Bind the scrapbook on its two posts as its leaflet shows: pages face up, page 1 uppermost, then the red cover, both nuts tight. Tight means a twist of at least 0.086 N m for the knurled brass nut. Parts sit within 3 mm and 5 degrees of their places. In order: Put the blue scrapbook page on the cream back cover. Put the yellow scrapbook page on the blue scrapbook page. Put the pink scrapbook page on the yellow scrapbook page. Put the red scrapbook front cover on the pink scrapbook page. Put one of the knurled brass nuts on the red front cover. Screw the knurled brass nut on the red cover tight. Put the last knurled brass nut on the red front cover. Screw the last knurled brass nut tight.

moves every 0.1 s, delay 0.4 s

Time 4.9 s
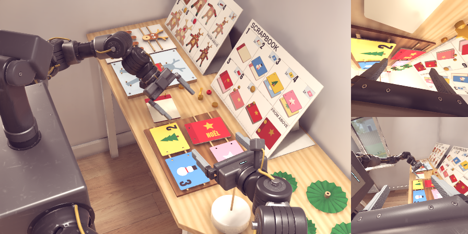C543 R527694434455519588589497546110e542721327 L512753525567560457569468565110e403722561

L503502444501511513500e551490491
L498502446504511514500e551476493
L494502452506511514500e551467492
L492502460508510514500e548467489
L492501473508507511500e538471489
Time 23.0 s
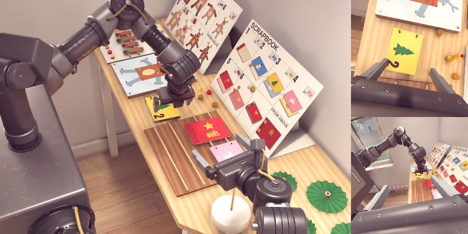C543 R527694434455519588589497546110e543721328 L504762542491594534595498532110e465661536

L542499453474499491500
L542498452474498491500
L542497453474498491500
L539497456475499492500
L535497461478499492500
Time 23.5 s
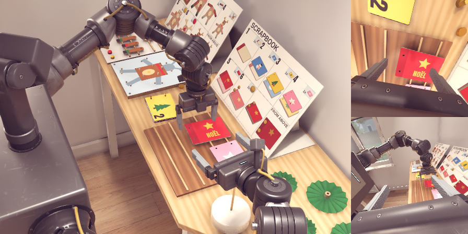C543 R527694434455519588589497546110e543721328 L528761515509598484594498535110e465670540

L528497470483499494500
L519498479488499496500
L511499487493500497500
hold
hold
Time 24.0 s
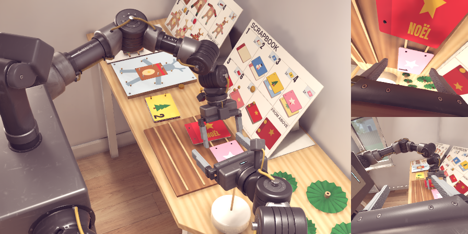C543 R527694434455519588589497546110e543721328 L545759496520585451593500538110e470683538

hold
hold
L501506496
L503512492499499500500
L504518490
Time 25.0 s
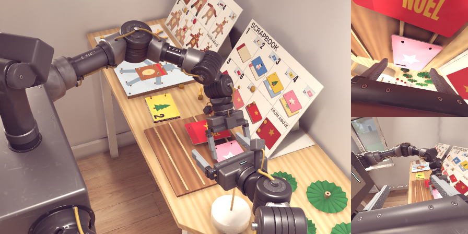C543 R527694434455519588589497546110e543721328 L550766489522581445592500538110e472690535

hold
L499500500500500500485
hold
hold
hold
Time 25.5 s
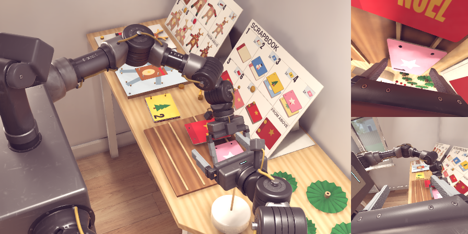C543 R527694434455519588589497546110e543721328 L550768489523581445592500538110e473691534

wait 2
L499496501
L497492503
L491487510
L484484518500501500500
L475487528
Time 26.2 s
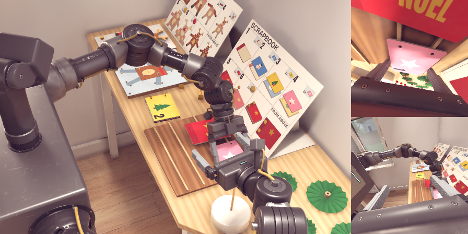C543 R527694434455519588589497546110e543721328 L550767489523581445592500538097e473691535

L468492534499502500500
L464496538
L464498539499502500500
L464500539e466492523
L464500538499502500500
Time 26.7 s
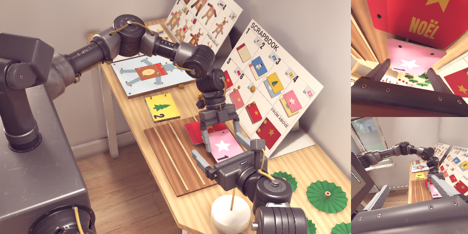C543 R527694434455519588589497546110e543721328 L540761500522580445593500537097e462687545

L464500538
L463500539500501500500
L464499539500502500500
L464500539
L466501538499502500500
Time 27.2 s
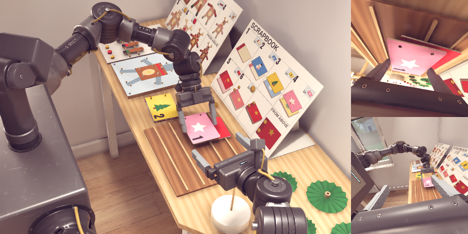C543 R527694434455519588589497546110e543721328 L518761522521579443594500534097e444684557

L466502537
L469503533
L474505528500501500500
L481506520
L490505511500501501500
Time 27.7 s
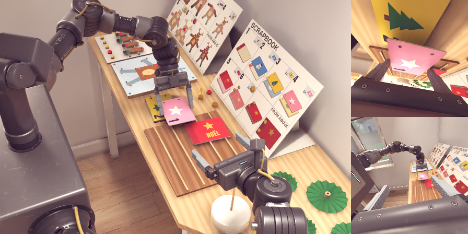C543 R527694434455519588589497546110e543721328 L501761541520579442595500532097e429682563

L496503505
hold
hold
hold
L499501501
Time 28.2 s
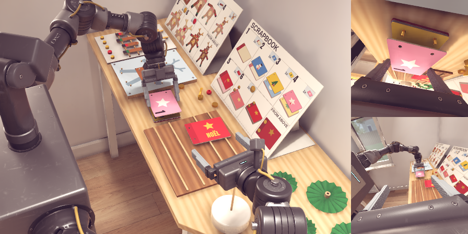C543 R527694434455519588589497546110e543721328 L493764551519579441595500531097e425683564

L498501503
L498502505
L498502505499501499500
L499503503
L500504501500500500500
L500507500e501500501
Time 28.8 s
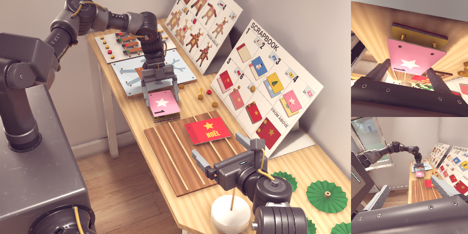C543 R527694434455519588589497546110e543721328 L492764552519579441595500531097e425683564

L500509499
L500506499
L499503500
L499502501
L499502501
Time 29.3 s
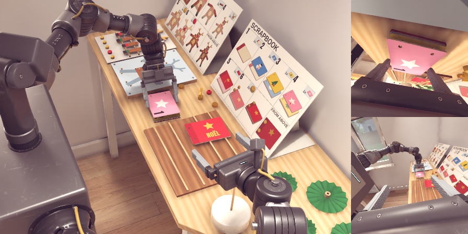C543 R527694434455519588589497546110e543721328 L492768552519578441595500530097e426684563

L500502501
L501502500
hold
hold
hold
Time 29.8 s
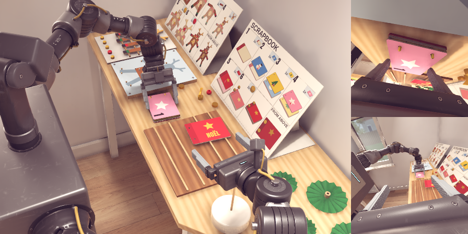C543 R527694434455519588589497546110e543721328 L492769553519578441595500530097e426684563

L500500500500500500513
hold
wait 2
L500498499
L501495498501498500500
L504492496502494501500
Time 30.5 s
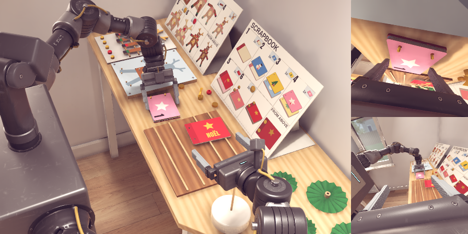C543 R527694434455519588589497546110e543721328 L492769553519578441595500530110e427685563

L509489492503489503500
L515487487504481505500
L522486481505473506500
L528487477506466506500
L531490473506462505500e501498499
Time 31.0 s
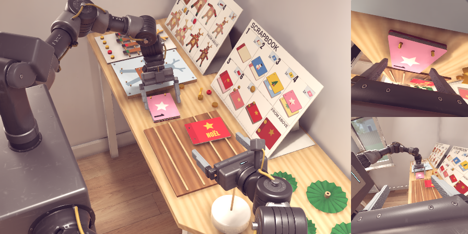C543 R527694434455519588589497546110e543721328 L494766551522580445592501538110e423684564

L533494471505460503500e512497497
L534496471503459501500
L534497471502458499500
L533496472502459496500
L530496474501463494500
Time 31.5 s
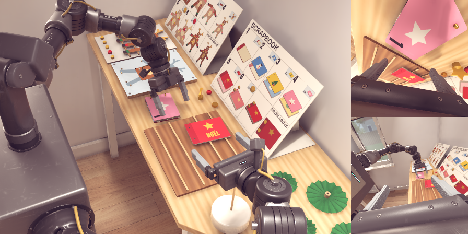C543 R527694434455519587589497546110e543721328 L507761540538587469559503581110e421683564

L525496477500469494500e548495479
L519498483500476495500e541492479
L513498488500483496500e530494483
L506499494500491498500
L502499498
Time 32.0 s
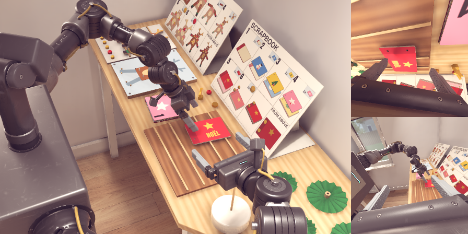C543 R527694434455519588589497546110e543721328 L524759525552585505491499600110e443682557

hold
L500500500500500500500
hold
hold
L504506502
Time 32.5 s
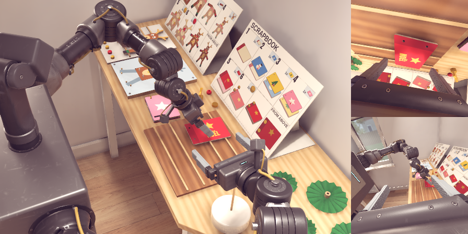C543 R527694434455519587589497546110e543721328 L528759521553583516470500595110e452681552

L508512503
L511518504500499500500
L512520504
L508516502
L502510501
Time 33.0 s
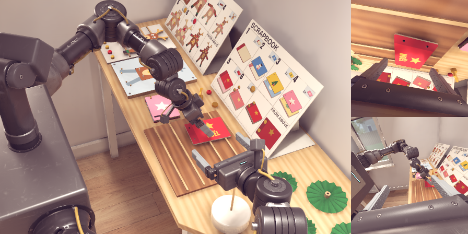C543 R527694434455519588589497546110e543721328 L530760521553583517470500595110e453683552

L499504500
hold
hold
L500500500500500500487
hold
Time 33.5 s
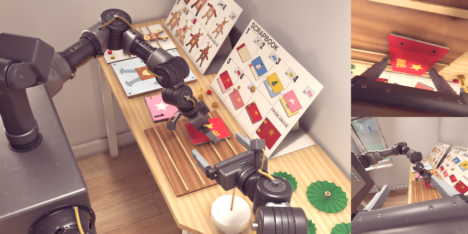C543 R527694434455519588589497546110e543721328 L533768522553583517469500595110e455688551

hold
hold
hold
hold
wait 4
L499497500500501500500
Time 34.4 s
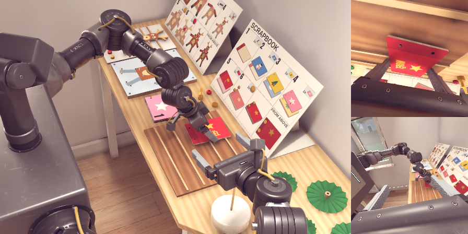C543 R527694434455519588589497546110e543721328 L533768522553583517469500595099e455688551

L498494501500503500500
L494490505500508499500
L488488509500514499500
L480488515500523500500e455493523
L473489518499530500500
L467492523499537500500
L463496525499540499500
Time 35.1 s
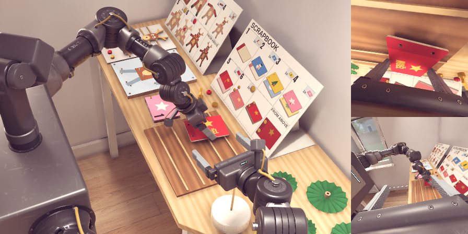C543 R528694434455519588589497546110e543721328 L530764525556583509485500599099e447687555

L460498527499542499500
L459500527499542499500
L461502526499541499500e488491502
L463503524499540499500
L468504521500535500500
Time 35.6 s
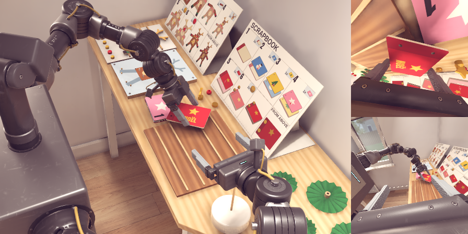C543 R527694434455519588589497546110e543721328 L511761538548582470552501585099e419686565

L475505516500528500500
L483504511500521500500
L490504506500513500500
L495502503500506501500
L498501501500502501500
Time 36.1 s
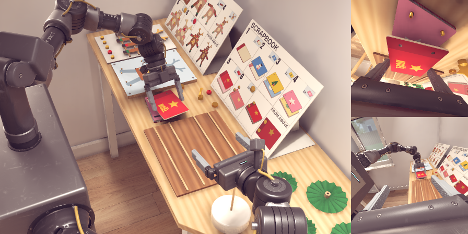C543 R527694434455519588589497546110e543721327 L494763549523581446592499538099e420682565

hold
L500500500
hold
L499501502
L499502504
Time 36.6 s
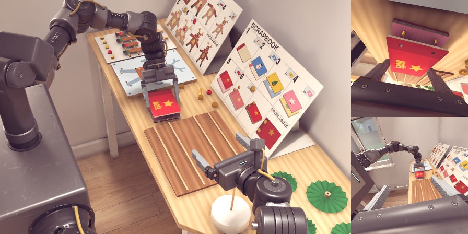C543 R527694434455519588589497546110e543721327 L493764550518581444595500530099e425681564

L499502505
L499502505
L499503503
L500504501
L500507500
L500509499
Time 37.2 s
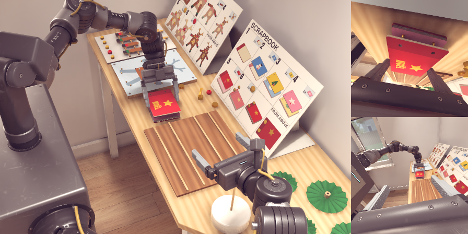C543 R527694434455519588589497546110e543721327 L492765552518581444595500530099e425681563

L499507499
L499503499
L499502501
hold
L501502501
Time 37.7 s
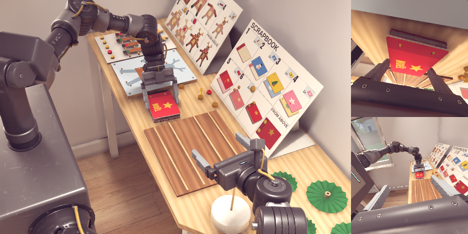C543 R527694434455519588589497546110e543721327 L492768552518581444595500530099e426683563

L501502500
hold
hold
L500500500498500500500
L500497499497500499500
L500495499497500499500
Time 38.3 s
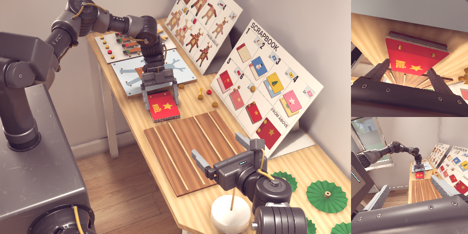C543 R527694434455519588589497546110e543721327 L492769552518581444595500530099e426684563

L499495500497500499500
L500498500
L500502500
L500503499
L499502499
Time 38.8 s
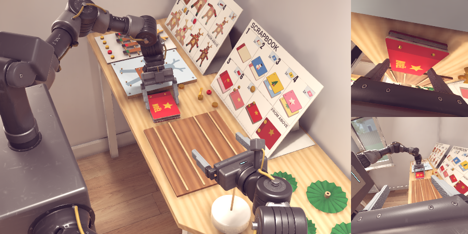C543 R527694434455519588589497546110e543721327 L492767552519578441595500530099e426684564

L499501500
L500501501
L500502501
L501502500
hold
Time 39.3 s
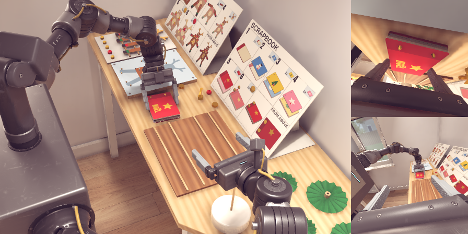C543 R527694434455519588589497546110e543721327 L492768552519578440595500530099e426685564

hold
hold
L500500500500500500511
hold
hold
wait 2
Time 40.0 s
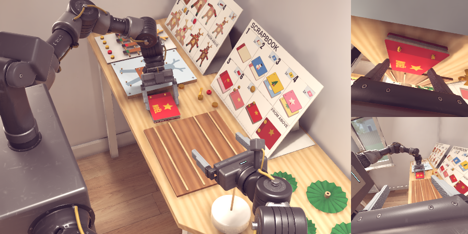C543 R527694434455519588589497546110e543721327 L492769552519578440595500530099e426685563

hold
L502499500503500500500
L508497500507501499500
L518493501513503497500
L529490501521505496500
L539487501530507496460
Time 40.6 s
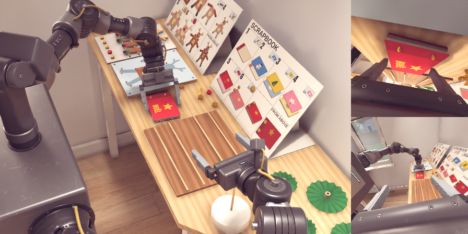C543 R527694434455519588589497546110e543721327 L492769552519578441595500530110e426685563

L546484501536508496460
L546483500540509497460
L541486498541510499460
L536492498542510502460e557486463
L535499500543510505460e566499453
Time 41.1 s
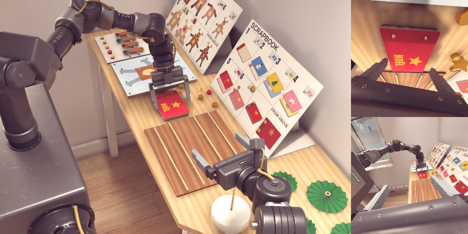C543 R527694434455519588589497546110e543721327 L509764553521595478597483516104e436675559

L535504503540509507473
L536506507536508507500
L531506508528505506500
L522504507519503505500
L513502505511502503500
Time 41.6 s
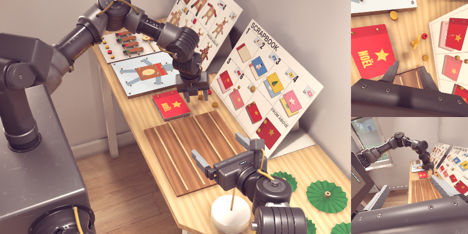C543 R527694434455519588589497546110e543721328 L527760553519590539598485487040e467669538

L504501502505501501500
hold
hold
hold
hold
